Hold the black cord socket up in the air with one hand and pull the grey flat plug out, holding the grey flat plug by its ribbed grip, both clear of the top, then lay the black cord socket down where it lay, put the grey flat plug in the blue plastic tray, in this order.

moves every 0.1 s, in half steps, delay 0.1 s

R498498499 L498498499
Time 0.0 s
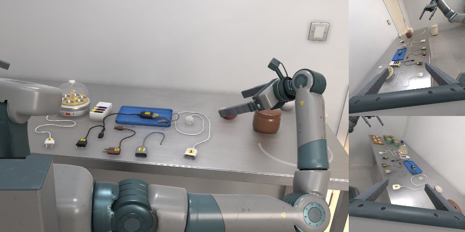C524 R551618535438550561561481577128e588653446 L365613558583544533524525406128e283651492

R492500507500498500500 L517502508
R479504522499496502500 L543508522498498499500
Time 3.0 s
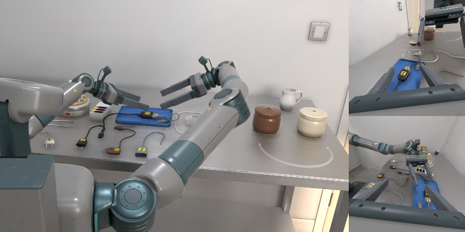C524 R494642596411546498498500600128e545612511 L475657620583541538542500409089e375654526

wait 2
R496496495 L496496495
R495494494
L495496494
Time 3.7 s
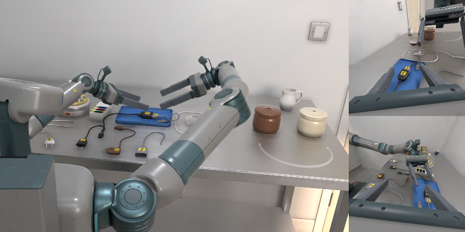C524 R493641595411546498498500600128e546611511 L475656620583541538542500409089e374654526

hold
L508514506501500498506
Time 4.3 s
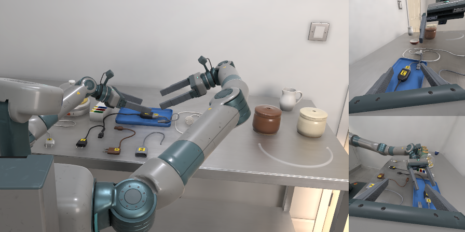C524 R493641595411546498498500600128e546611511 L479663624583540539542500409095e381654525

L525548514501498498500
L518540509
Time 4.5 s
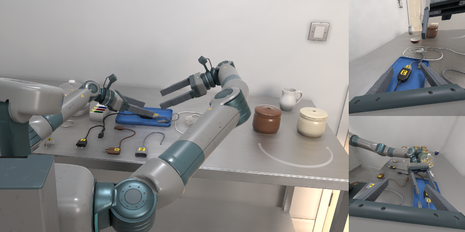C524 R493641595411546498498500600128e546611511 L481667625583540539542500409095e386654524

L514532505
hold
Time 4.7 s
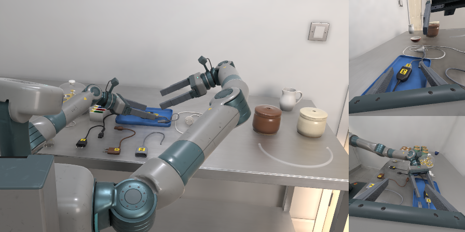C524 R493641595411546498498500600128e546611511 L483670626583539539542500409095e389654524

hold
L498500496
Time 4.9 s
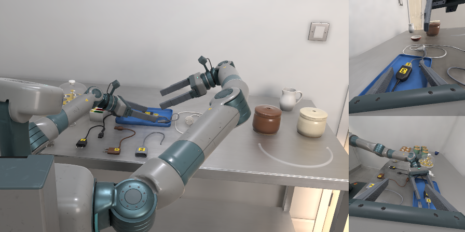C524 R493641595411546498498500600128e546611511 L483671627583539539543500410095e390654523

L496498495500500500460
L496498495500500500460
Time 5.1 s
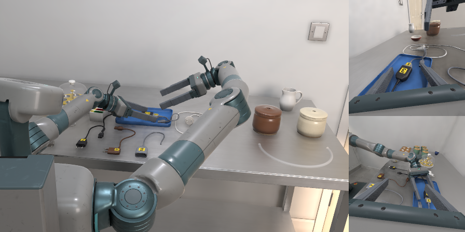C524 R493641595411546498498500600128e546611511 L483671627583539539543500410095e390653523

L498498493500500500460
L498498493500498500460
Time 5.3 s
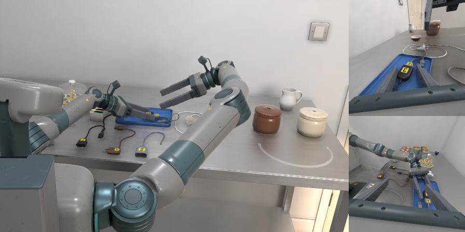C524 R493641595411546498498500600128e546611511 L483672627583539539543500409055e391653523

L496498492500498500490
L495498494500500500490
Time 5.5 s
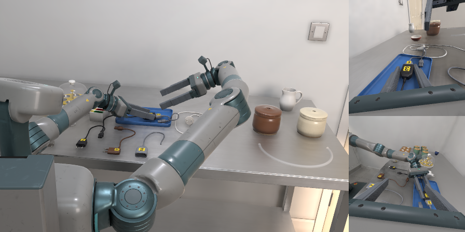C524 R493641595411546498498500600128e546611511 L484672627583539540543500410044e390654523

L496498495500500500490
L498496493501500498460
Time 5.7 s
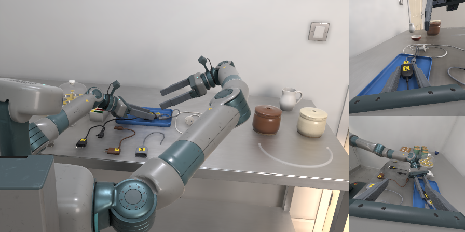C524 R493641595411546498498500600128e546611511 L483672627583539539543500410042e390654523

L498496493501500498490
L496496495500500500490
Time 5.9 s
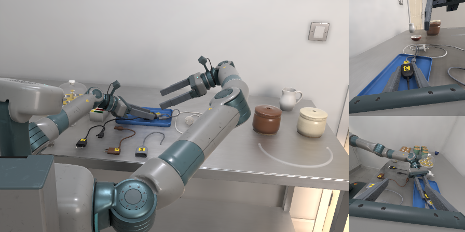C524 R493641595411546498498500600128e546611511 L483672627583539540543500410042e390654523

L496496495500500500490
hold
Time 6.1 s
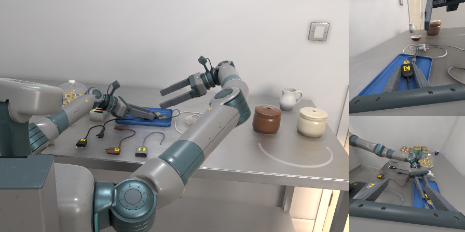C524 R493641595411546498498500600128e546611511 L483672627583539539543500410042e390654523

hold
hold
hold
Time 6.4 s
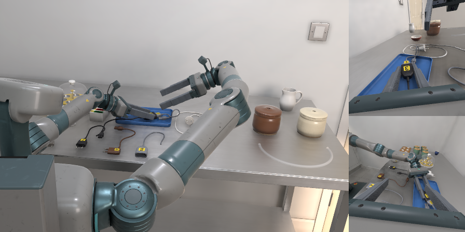C524 R493641595411546498498500600128e546611511 L483672627583539539543500410042e390654523

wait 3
L496496489
hold
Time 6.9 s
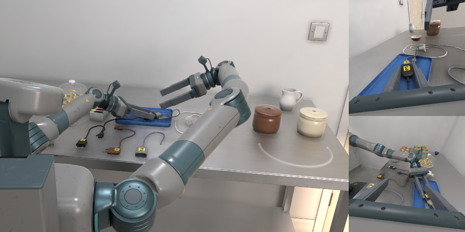C524 R493641595411546498498500600128e546611511 L483672627583539539543500410042e390654523

hold
hold
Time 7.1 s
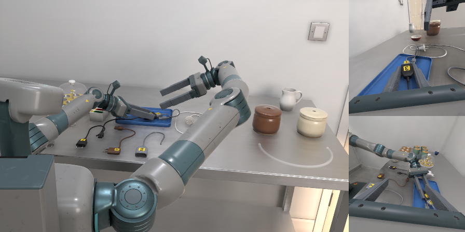C524 R493641595411546498498500600128e546611511 L483672626583539540543500410042e389655524

hold
hold
hold
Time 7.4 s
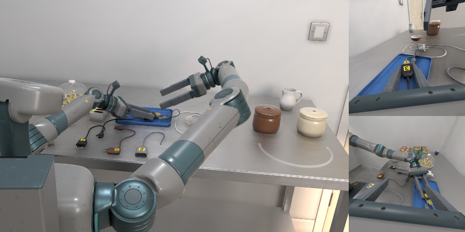C524 R493641595411546498498500600128e546611511 L483672626583539540543500410042e389655524

L494472488
R498498496500500500460 L491448476501504498500
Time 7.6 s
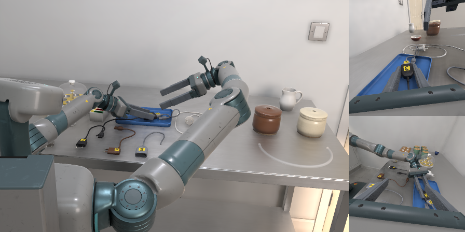C524 R493641595411546498498500600128e546611511 L483671626583539540543500410042e388655524

R498498496500500500460 L482424451502514497500
R498496496500500500460 L473414427502528494500
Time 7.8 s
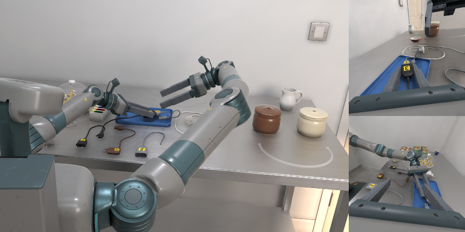C524 R493641595411545498498500600088e546611511 L482666624584539538541500409042e384655525

R498496496500500500482 L465418406502538491500e446512509
L462426394500546490500
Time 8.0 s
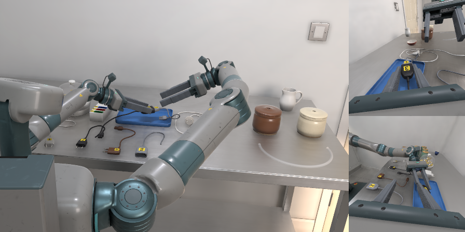C524 R493641595411545498498500600070e546611511 L480659617588537531533500406042e378656525

L460436390503546490500
L459444392502544491500
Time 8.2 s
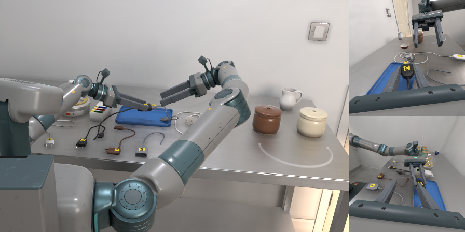C524 R493641595411545498498500600070e546611511 L477654609592535520521500402042e374658526

L462454404502538491500
L467464420500530493500
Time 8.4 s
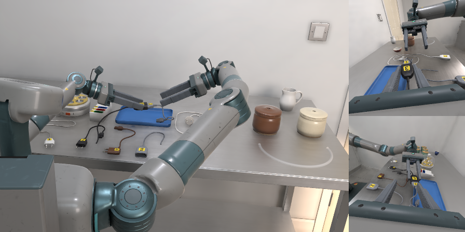C524 R493641595411545498498500600070e546611511 L474650601594533510510500401042e370660526

L480476447
hold
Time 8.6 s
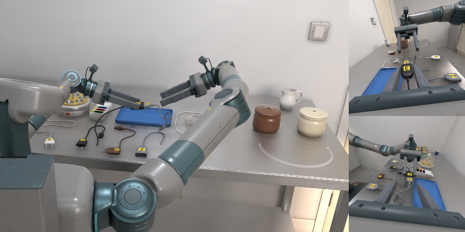C524 R493641595411545498498500600070e546612511 L472648596595531504504500400042e368661526

L495494486
L496498495500502500500
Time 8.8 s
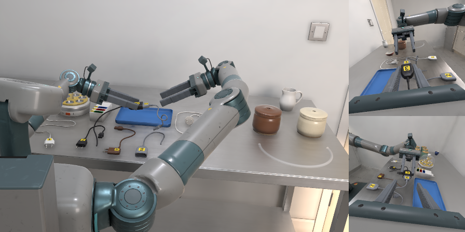C524 R493641595411545498498500600070e546612511 L472647594595531502502500400042e367661526

hold
hold
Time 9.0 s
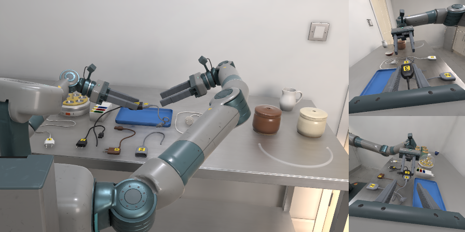C524 R493641595411545498498500600070e546612511 L472648594595531502502500400042e367661526

hold
hold
